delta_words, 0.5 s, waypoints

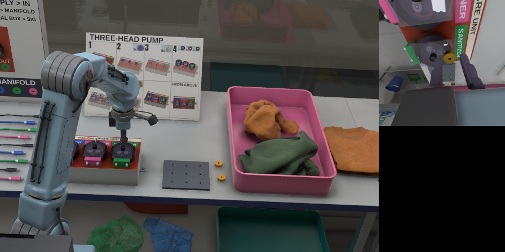R -148 1049 1281, 0 100 -1, -10 1 100, 32. Camera 1177, 3 61 79, 100 -5 0

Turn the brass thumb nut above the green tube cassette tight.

R right 8 down 10 away 6 ccw 42
